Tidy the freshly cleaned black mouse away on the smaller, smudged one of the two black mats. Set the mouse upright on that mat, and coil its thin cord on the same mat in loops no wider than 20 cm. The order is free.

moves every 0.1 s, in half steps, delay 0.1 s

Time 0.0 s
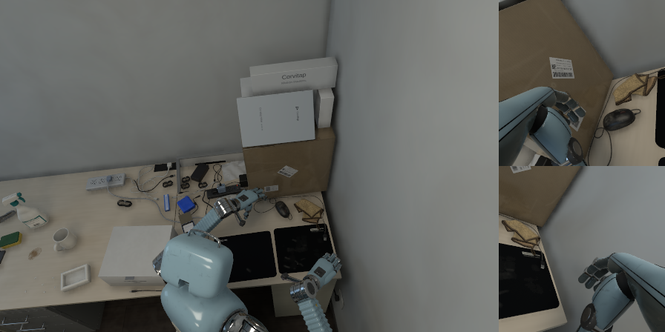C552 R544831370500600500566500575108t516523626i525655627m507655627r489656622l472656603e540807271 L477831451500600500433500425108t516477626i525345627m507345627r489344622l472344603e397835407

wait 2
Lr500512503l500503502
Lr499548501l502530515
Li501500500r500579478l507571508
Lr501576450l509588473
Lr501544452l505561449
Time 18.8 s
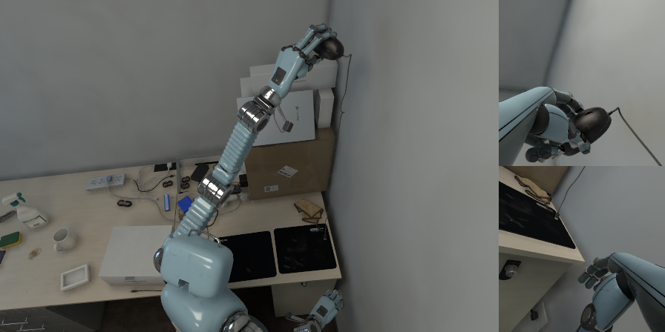C552 R546869345500600500566500575108t516523626i525655627m507655627r489656622l472656603e517807242 L537623443577529557477596482048t514418625i528355631m508352631r491437572l479439563e454709396

L466474508498492496500
L467486510494494501500
L467494510489496505500
L465496509487498506500
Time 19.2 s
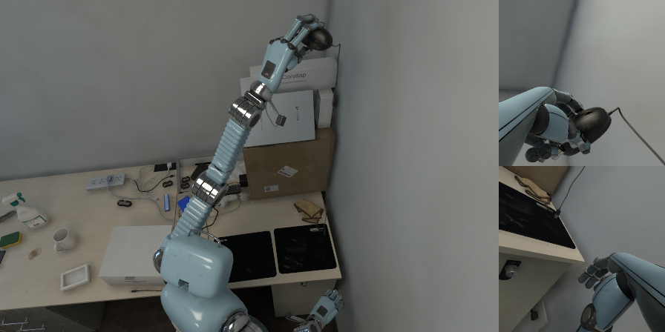C552 R546869345500600500566500575108t516523626i525655627m507655627r489656622l472656603e517807242 L529620445574532559478595477048t514418625i528355631m508352631r491437572l479439563e450705394

L464498507487500506500
L465498509487500506500
L467500510487500506500
L469500509490502502500
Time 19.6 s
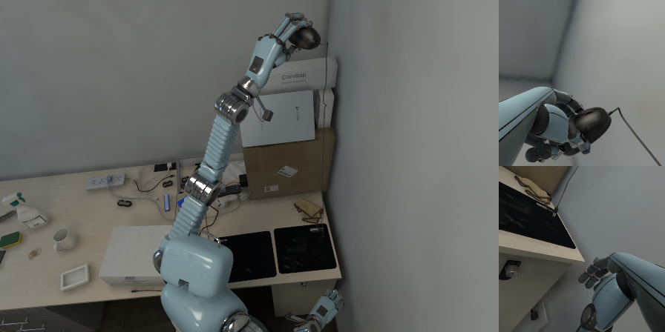C552 R546869345500600500566500575108t516523626i525655627m507655627r489656622l472656603e517807242 L522620447572541556474591467048t514418625i528355631m508352631r491437572l479439563e446702394

L472500510492502501500
L475502513493502503500
L475500509492502501500
L478498505494502501500
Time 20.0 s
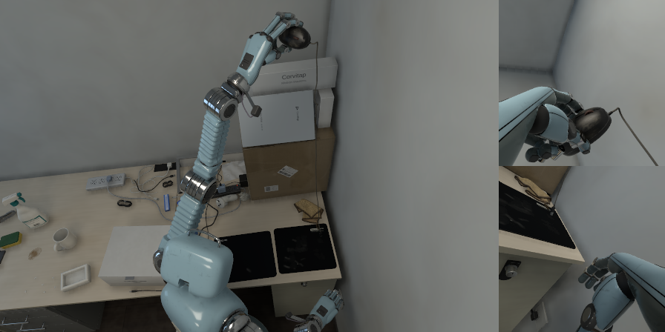C552 R546869345500600500566500575108t516523626i525655627m507655627r489656622l472656603e517807242 L516621449573545552472588462048t514418625i528355631m508352631r491437572l479439563e443701395

L483498505496502500500
L491500504
L496500502498500501500
hold
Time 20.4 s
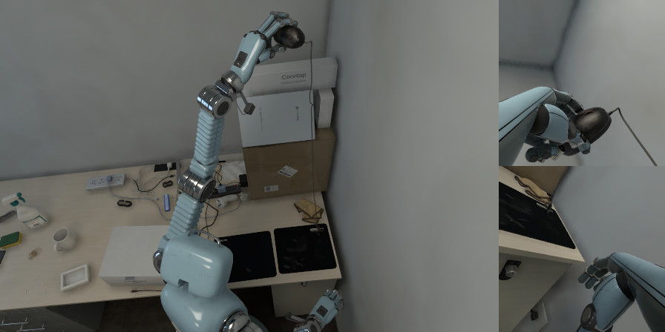C552 R546869345500600500566500575108t516523626i525655627m507655627r489656622l472656603e517807242 L514621450573547550471587460048t514418625i528355631m508352631r491437572l479439563e442700395

hold
hold
hold
hold
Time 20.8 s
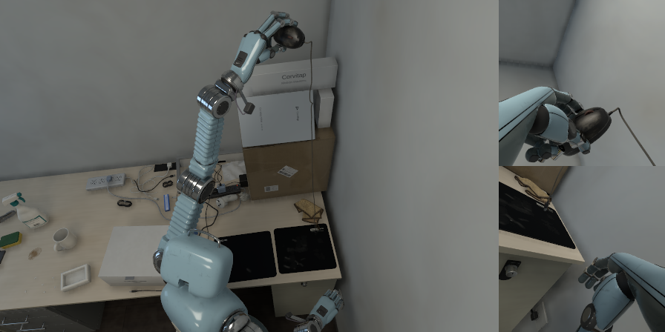C552 R546869345500600500566500575108t516523626i525655627m507655627r489656622l472656603e517807242 L514621450573547550471587460048t514418625i528355631m508352631r491437572l479439563e441700395

hold
hold
hold
hold
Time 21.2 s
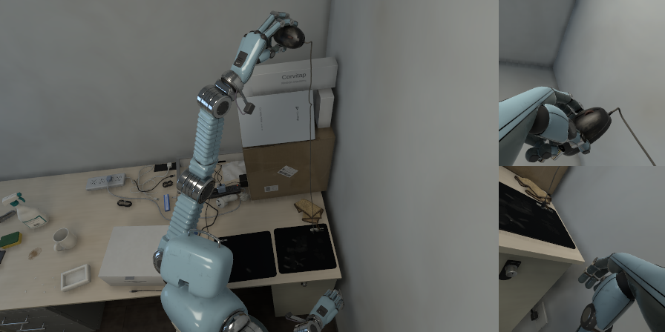C552 R546869345500600500566500575108t516523626i525655627m507655627r489656622l472656603e517807242 L514621450573547550471587460048t514418625i528355631m508352631r491437572l479439563e441700395

hold
hold
hold
hold
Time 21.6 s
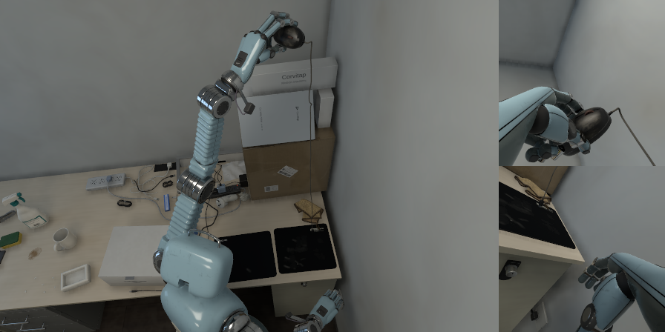C552 R546869345500600500566500575108t516523626i525655627m507655627r489656622l472656603e517807242 L514621450573547550471587460048t514418625i528355631m508352631r491437572l479439563e441700395

hold
hold
hold
hold
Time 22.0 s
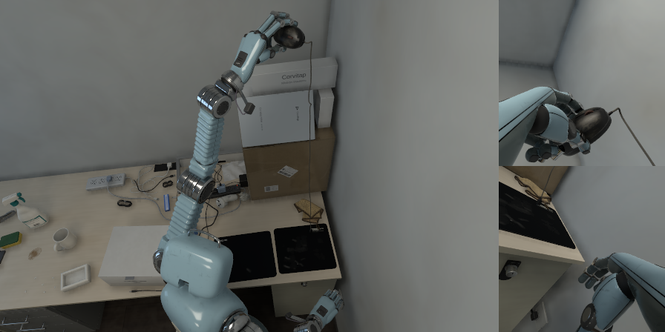C552 R546869345500600500566500575108t516523626i525655627m507655627r489656622l472656603e517807242 L514621450573547550471587460048t514418625i528355631m508352631r491437572l479439563e441700395

hold
hold
hold
hold
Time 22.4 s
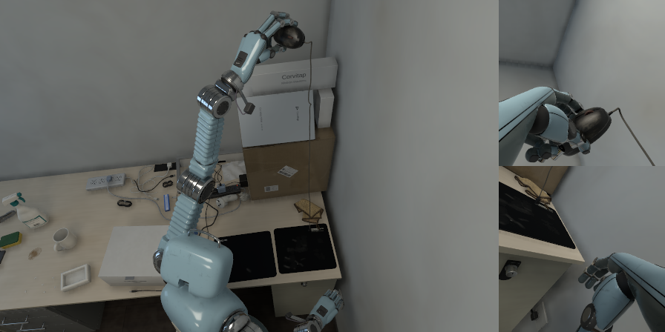C552 R546869345500600500566500575108t516523626i525655627m507655627r489656622l472656603e517807242 L514621450573547550471587460048t514418625i528355631m508352631r491437572l479439563e441700395

hold
hold
hold
hold
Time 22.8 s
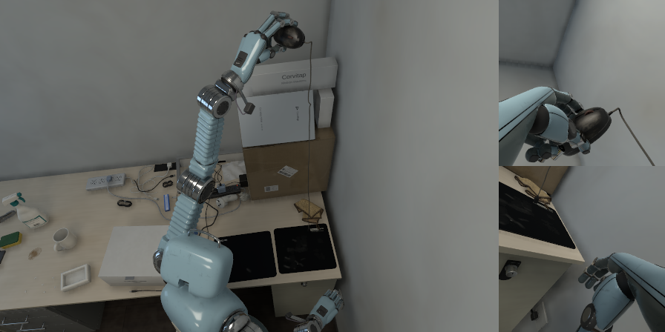C552 R546869345500600500566500575108t516523626i525655627m507655627r489656622l472656603e517807242 L514621450573547550471587460048t514418625i528355631m508352631r491437572l479439563e441700395

hold
hold
hold
hold
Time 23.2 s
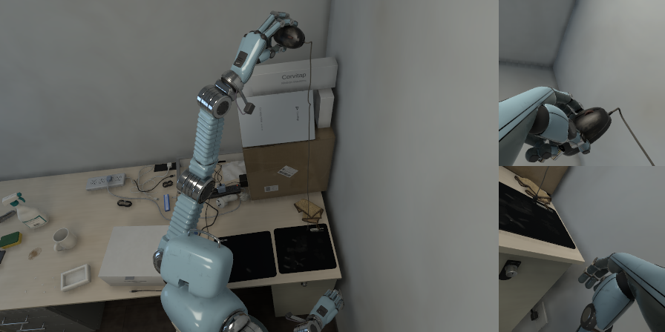C552 R546869345500600500566500575108t516523626i525655627m507655627r489656622l472656603e517807242 L514621450573547550471587460048t514418625i528355631m508352631r491437572l479439563e441700395

hold
hold
hold
hold
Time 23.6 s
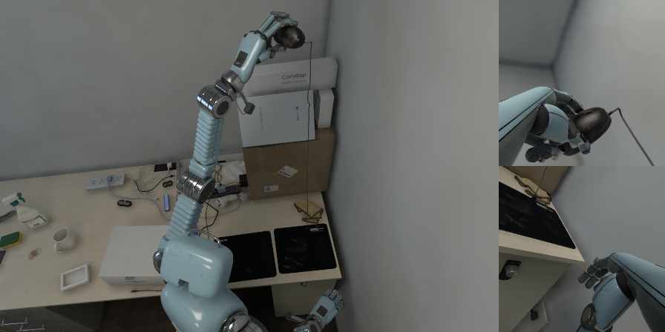C552 R546869345500600500566500575108t516523626i525655627m507655627r489656622l472656603e517807242 L514621450573547550471587460048t514418625i528355631m508352631r491437572l479439563e441700395

hold
hold
hold
hold
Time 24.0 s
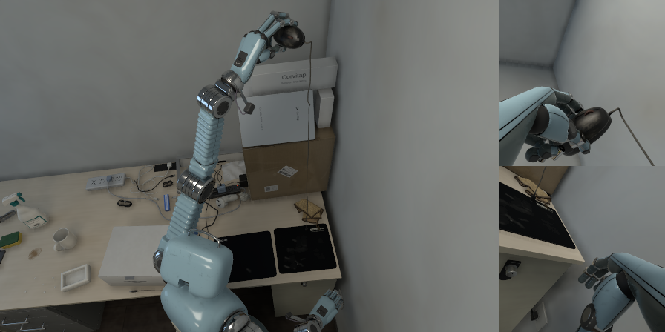C552 R546869345500600500566500575108t516523626i525655627m507655627r489656622l472656603e517807242 L514621450573547550471587460048t514418625i528355631m508352631r491437572l479439563e441700395

hold
hold
hold
hold
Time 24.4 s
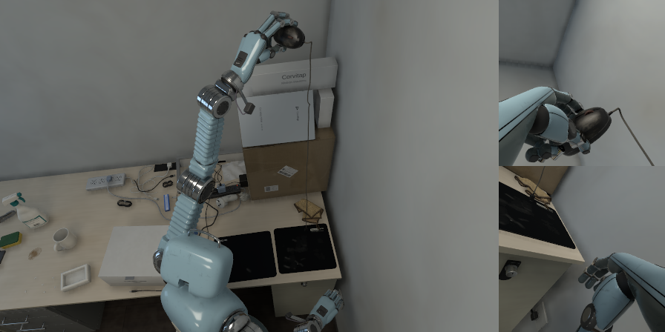C552 R546869345500600500566500575108t516523626i525655627m507655627r489656622l472656603e517807242 L514621450573547550471587460048t514418625i528355631m508352631r491437572l479439563e441700395

hold
hold
hold
hold
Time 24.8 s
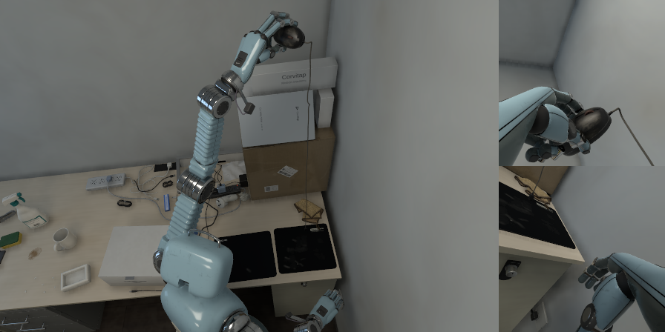C552 R546869345500600500566500575108t516523626i525655627m507655627r489656622l472656603e517807242 L514621450573547550471587460048t514418625i528355631m508352631r491437572l479439563e441700395

hold
hold
hold
L508504508504488498500
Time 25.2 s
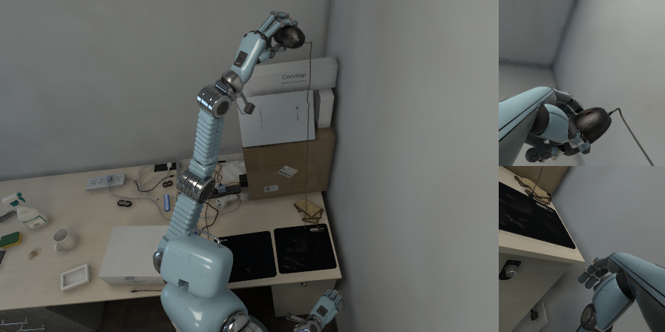C552 R546869345500600500566500575108t516523626i525655627m507655627r489656622l472656603e517807242 L514621450573547550471587460048t514418625i528355631m508352631r491437572l479439563e441700395

L518510516508474499500
L531516526510470498500
L536516528515470495500
L541518528523474497500
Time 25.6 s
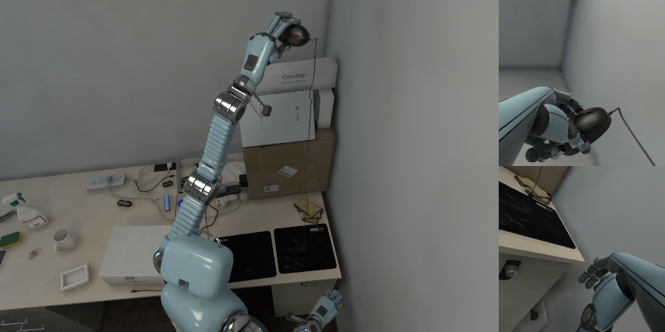C552 R546869345500600500566500575108t516523626i525655627m507655627r489656622l472656603e517807242 L519623456562540568481591463048t514418625i528355631m508352631r491437572l479439563e448704395

L548520525527480497500
L555522515530486498500
L557520501532492499500
L554516489533498501500
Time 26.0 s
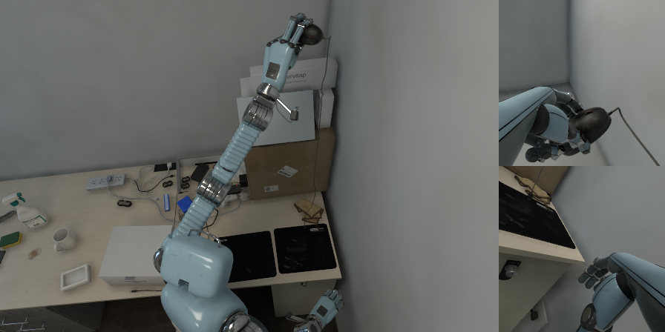C552 R546869345500600500566500575108t516523626i525655627m507655627r489656622l472656603e517807242 L531627459553523581486597482048t514418625i528355631m508352631r491437572l479439563e455711398

L552514479531502502500
L545508467529506502500
L539502459525512502500
L532498458520514502500
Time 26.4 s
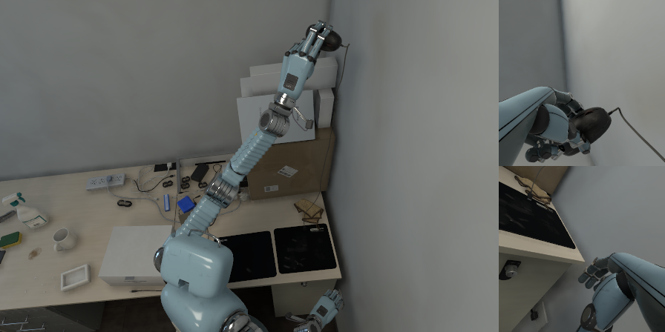C552 R546869345500600500566500575108t516523626i525655627m507655627r489656622l472656603e517807242 L542628453557505582484599505048t514418625i528355631m508352631r491437572l479439563e459716399

L524496461518514501500
L517496469516512502500
L512498477512510503500
L504500489507506501500
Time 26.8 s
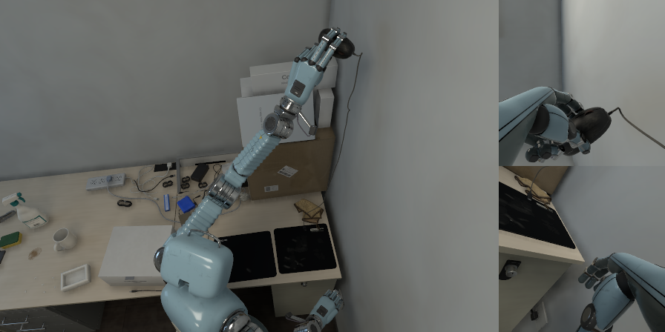C552 R546869345500600500566500575108t516523626i525655627m507655627r489656622l472656603e517807242 L547627445564496577483597518048t514418625i528355631m508352631r491437572l479439563e460717399

hold
L497498499
hold
hold
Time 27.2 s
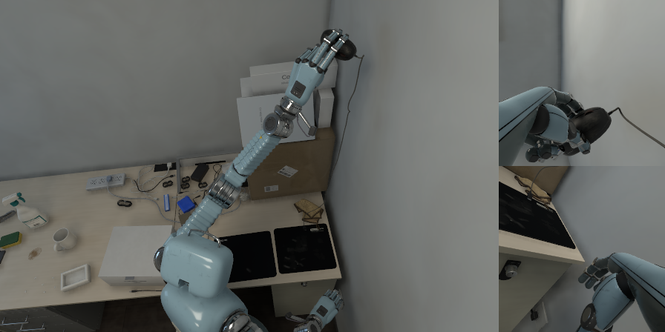C552 R546869345500600500566500575108t516523626i525655627m507655627r489656622l472656603e517807242 L547627445565496576484597519048t514418625i528355631m508352631r491437572l479439563e460718400

hold
hold
hold
hold
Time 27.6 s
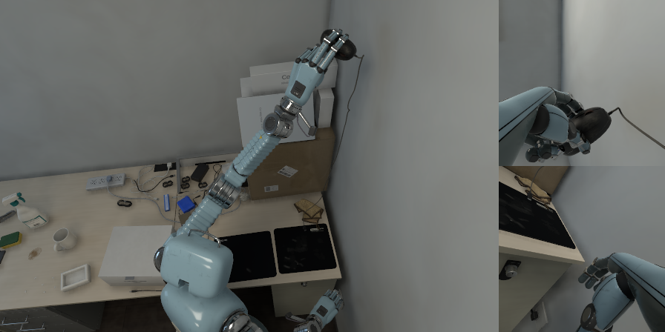C552 R546869345500600500566500575108t516523626i525655627m507655627r489656622l472656603e517807242 L547627445565496576484597519048t514418625i528355631m508352631r491437572l479439563e460718400

hold
hold
hold
hold
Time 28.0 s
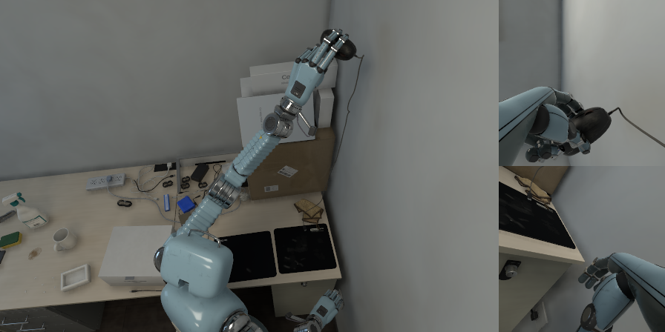C552 R546869345500600500566500575108t516523626i525655627m507655627r489656622l472656603e517807242 L547627445565496576484597519048t514418625i528355631m508352631r491437572l479439563e460718400

hold
hold
hold
hold
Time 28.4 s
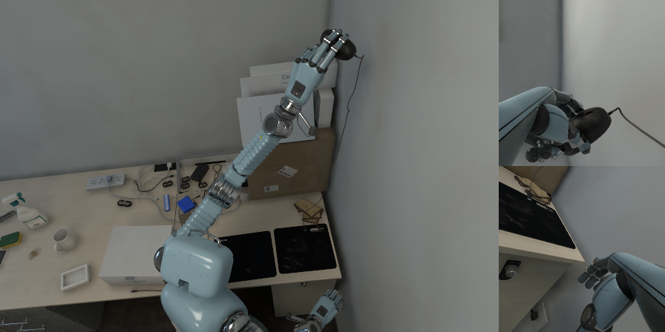C552 R546869345500600500566500575108t516523626i525655627m507655627r489656622l472656603e517807242 L547627445565496576484597519048t514418625i528355631m508352631r491437572l479439563e460718400

hold
hold
hold
hold
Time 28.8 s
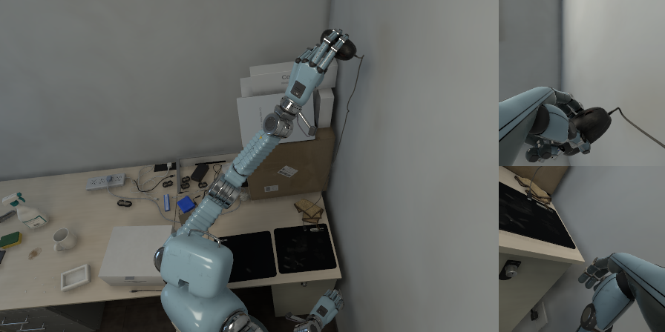C552 R546869345500600500566500575108t516523626i525655627m507655627r489656622l472656603e517807242 L547627445565496576484597519048t514418625i528355631m508352631r491437572l479439563e460718400

hold
L504496483490504498500
L509492466482508495500
L512488449480508494500
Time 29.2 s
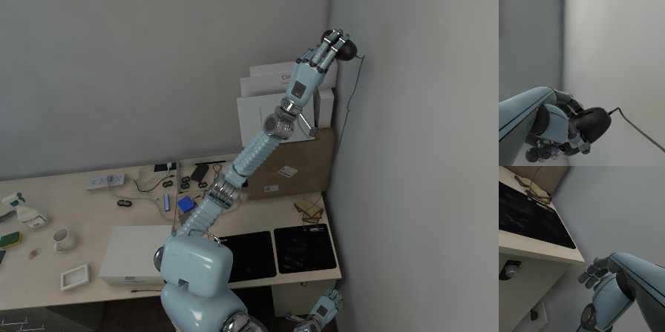C552 R546869345500600500566500575108t516523626i525655627m507655627r489656622l472656603e517807242 L548627441567499574486598513048t514418625i528355631m508352631r491437572l479439563e461717398

L515488443481510495500
L515490443481512497500
L511492445481512497500
L511492441482514499500
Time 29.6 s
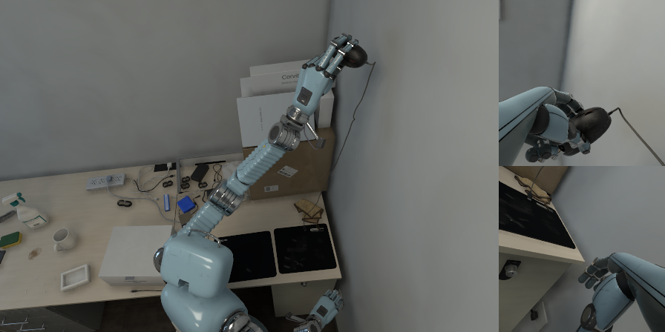C552 R546869345500600500566500575108t516523626i525655627m507655627r489656622l472656603e517807242 L552625429573508567490599499048t514418625i528355631m508352631r491437572l479439563e463714390

L511494441483514501500
L509496441483514501500
L509498441486516502500
L509502446486516504500
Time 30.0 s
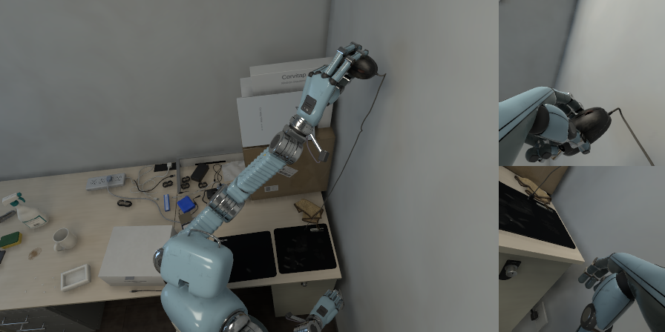C552 R546869345500600500566500575108t516523626i525655627m507655627r489656622l472656603e517807242 L555625415580517557488599488048t514418625i528355631m508352631r491437572l479439563e464712383

L508502453485516505500
L505502461485516505500
L501504471487514506500
L499502487
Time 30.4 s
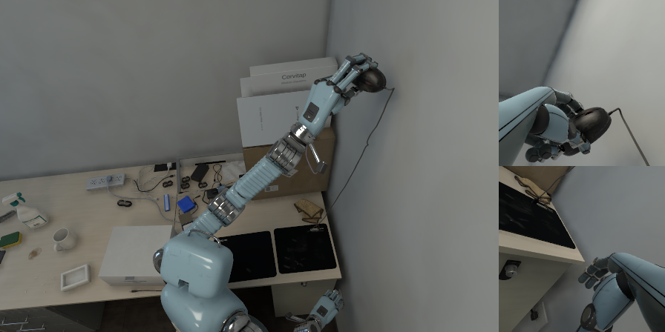C552 R546869345500600500566500575108t516523626i525655627m507655627r489656622l472656603e517807242 L557627405585526545482596479048t514418625i528355631m508352631r491437572l479439563e464711380

L499500498498502501500
hold
hold
hold
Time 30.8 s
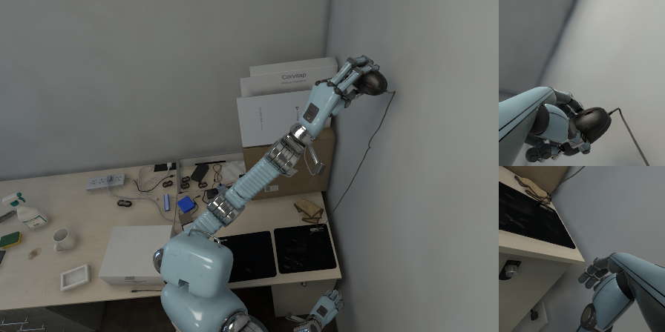C552 R546869345500600500566500575108t516523626i525655627m507655627r489656622l472656603e517807242 L557627405586527544481596478048t514418625i528355631m508352631r491437572l479439563e463710380

hold
L496498502
L495498502
hold
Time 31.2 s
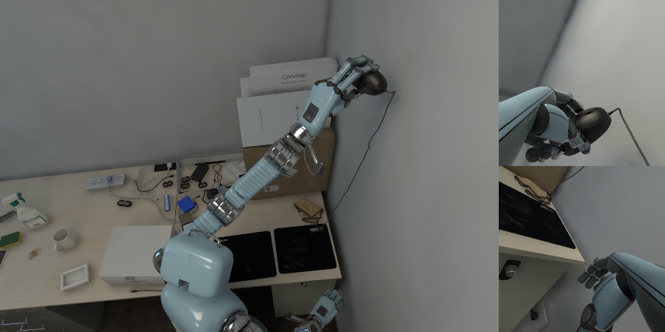C552 R546869345500600500566500575108t516523626i525655627m507655627r489656622l472656603e517807242 L556627405586527544481596478048t514418625i528355631m508352631r491437572l479439563e463711380

hold
hold
hold
hold
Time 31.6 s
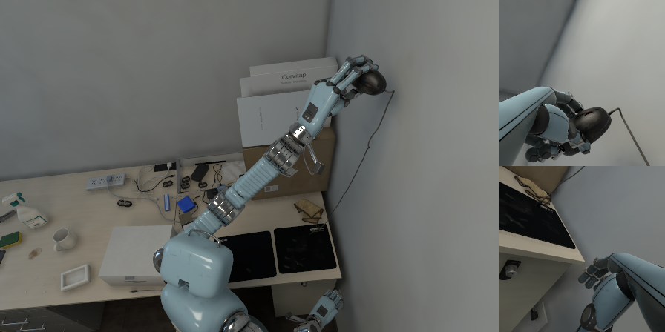C552 R546869345500600500566500575108t516523626i525655627m507655627r489656622l472656603e517807242 L556627405586527544481596478048t514418625i528355631m508352631r491437572l479439563e463711380

L482508495491506508500
L463518486482514519500
L446522482484516524500
L438524477490516528500
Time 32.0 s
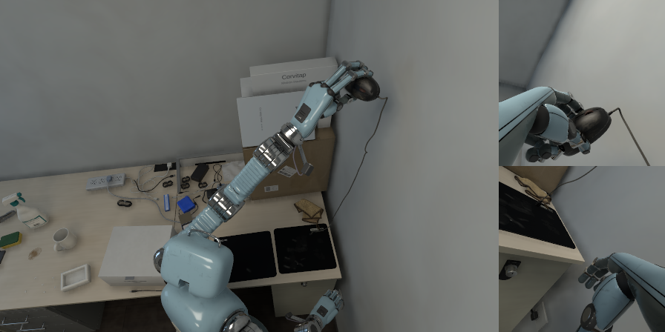C552 R546869345500600500566500575108t516523626i525655627m507655627r489656622l472656603e517807242 L549631402585540534469591471048t514418625i528355631m508352631r491437572l479439563e463713387

L432524475495516528500
L428524479499516529500
L423522488505514526500e469494538
L420520496507512521500
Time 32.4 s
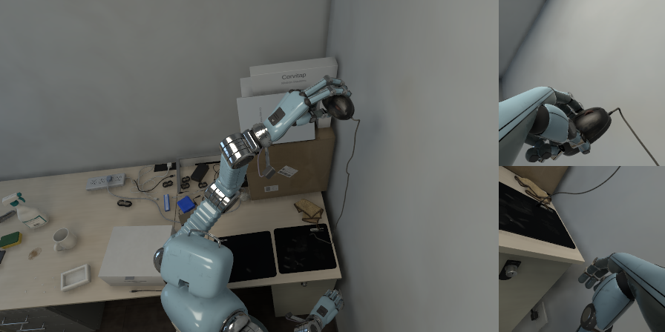C552 R546869345500600500566500575108t516523626i525655627m507655627r489656622l472656603e517807242 L534637397579556525448582476048t514418625i528355631m508352631r491437572l479439563e458713396

L417514504507510516500
L417510510508510514500
L416506517507506512500
L414504522507504510500
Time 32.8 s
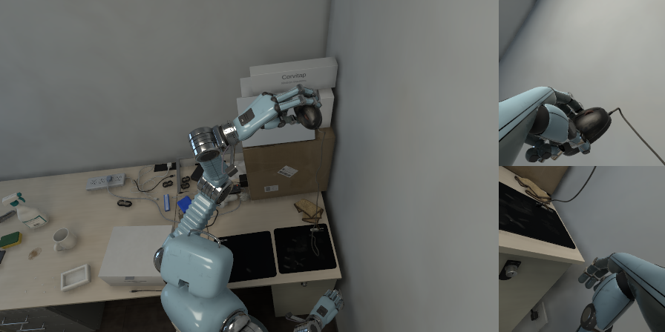C552 R546869345500600500566500575108t516523626i525655627m507655627r489656622l472656603e517807242 L515640400574562524439578485048t514418625i528355631m508352631r491437572l479439563e452713404

L414500527507502506500
L415500531506500504500
L418502536505500502500
L419502540504498500500
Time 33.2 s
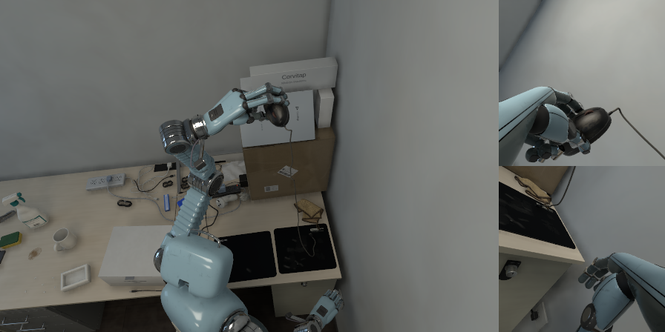C552 R546869345500600500566500575108t516523626i525655627m507655627r489656622l472656603e517807242 L496641406573563527437577490048t514418625i528355631m508352631r491437572l479439563e443713411

L423502544503494501500
L428502549500494500500
L433504556497492499500
L439506566495490498500
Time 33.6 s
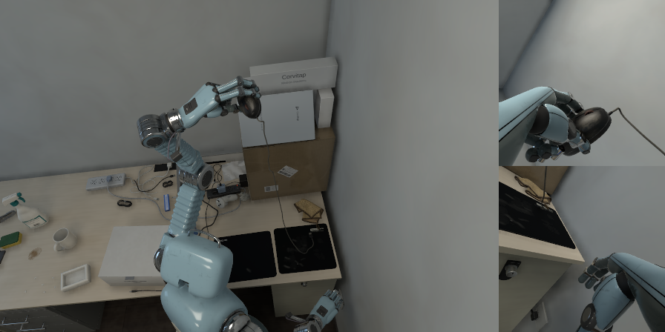C552 R546869345500600500566500575108t516523626i525655627m507655627r489656622l472656603e517807242 L480642418572562531438578487048t514418625i528355631m508352631r491437572l479439563e435713417

L447506569494488496500
L452506571492488497500
L458506573491488495500
L462506573491486495500
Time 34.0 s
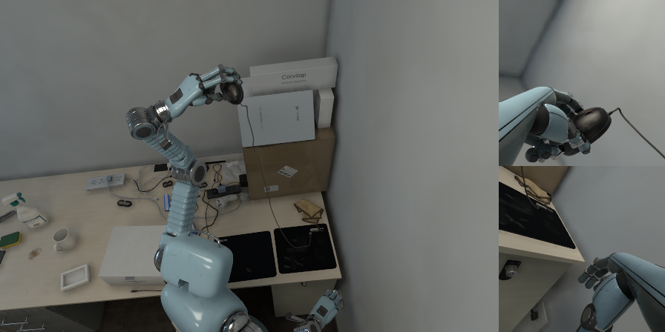C552 R546869345500600500566500575108t516523626i525655627m507655627r489656622l472656603e517807242 L469643434571562533442579478048t514418625i528355631m508352631r491437572l479439563e428716422

L465508574491486495500
L465508570491486495500
L469506559493488494500
L473504549495490493500
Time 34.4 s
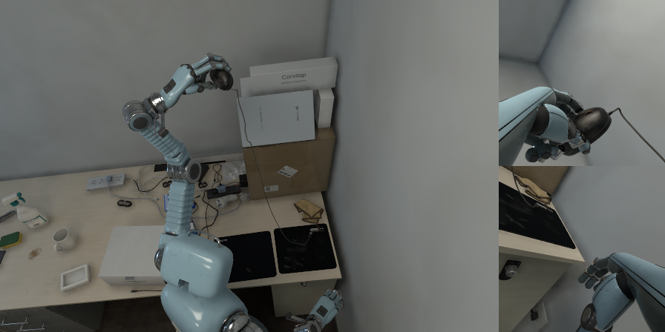C552 R546869345500600500566500575108t516523626i525655627m507655627r489656622l472656603e517807242 L462645449570561536448579467048t514418625i528355631m508352631r491437572l479439563e422719426

L482504538496492495500
L487502530
L493500514499498498500
hold
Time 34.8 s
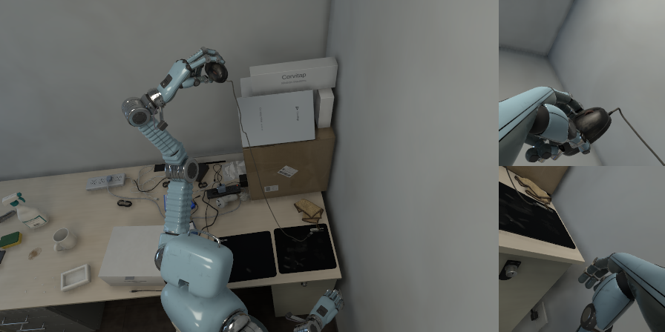C552 R546869345500600500566500575108t516523626i525655627m507655627r489656622l472656603e517807242 L459646456570560537451579463048t514418625i528355631m508352631r491437572l479439563e420721427

hold
hold
hold
hold
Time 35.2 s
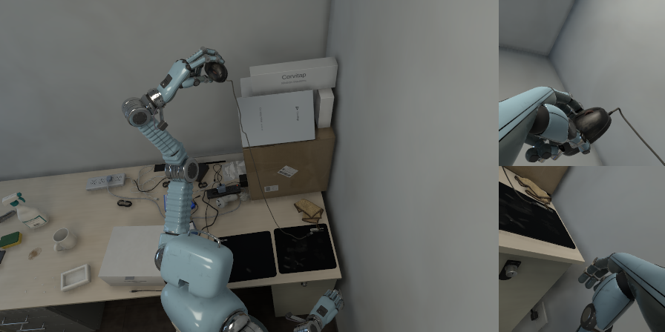C552 R546869345500600500566500575108t516523626i525655627m507655627r489656622l472656603e517807242 L459646456570560538452579463048t514418625i528355631m508352631r491437572l479439563e421721427

L501500497
hold
hold
hold
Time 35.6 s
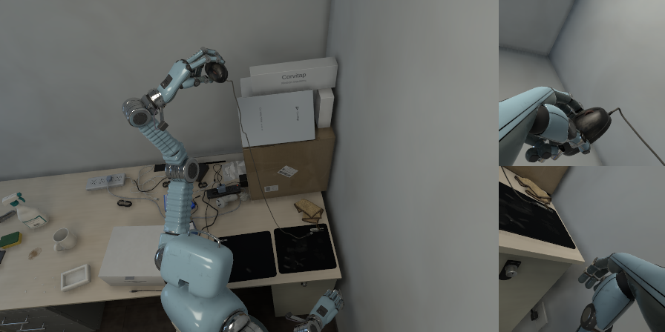C552 R546869345500600500566500575108t516523626i525655627m507655627r489656622l472656603e517807242 L459646456570560538452579463048t514418625i528355631m508352631r491437572l479439563e421721427

hold
hold
hold
hold
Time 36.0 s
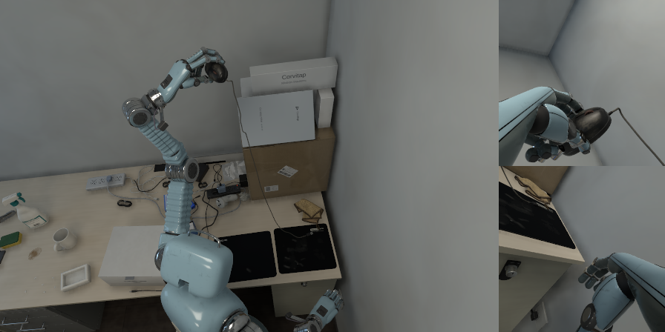C552 R546869345500600500566500575108t516523626i525655627m507655627r489656622l472656603e517807242 L459646456570560538451579463048t514418625i528355631m508352631r491437572l479439563e421721427

hold
hold
Le486502504
Le463506510
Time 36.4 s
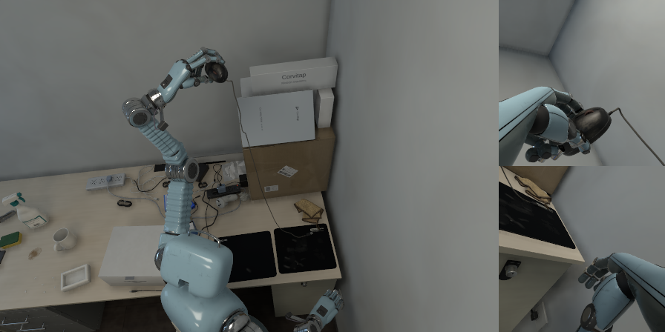C552 R546869345500600500566500575108t516523626i525655627m507655627r489656622l472656603e517807242 L459646456570560538451579463048t514418625i528355631m508352631r491437572l479439563e420721428

Le448508512
Le445508509
L497498499e443506505
L499498498e444502501
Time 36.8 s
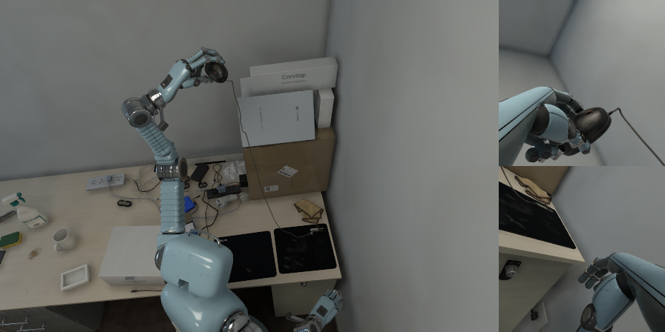C552 R546869345500600500566500575108t516523626i525655627m507655627r489656622l472656603e517807242 L459646456570561538451579463048t514418625i528355631m508352631r491437572l479439563e408722429

Le445502498
Le447500495
Le450498491
L504496494503498501500e468490488
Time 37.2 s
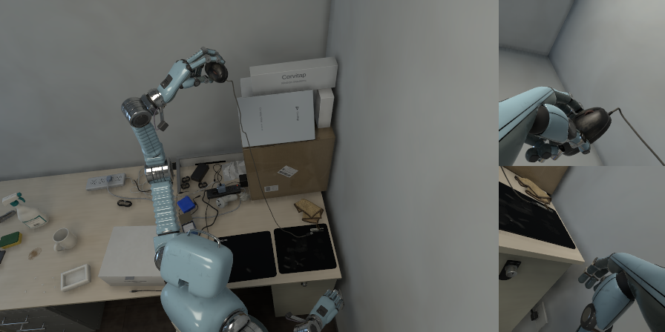C552 R546869345500600500566500575108t516523626i525655627m507655627r489656622l472656603e517807242 L459646456570561538451579463048t514418625i528355631m508352631r491437572l479439563e397722428

L516486482506494508500e504476483
L534484468506492515500
L553492457504494518500
L565502454496498517500
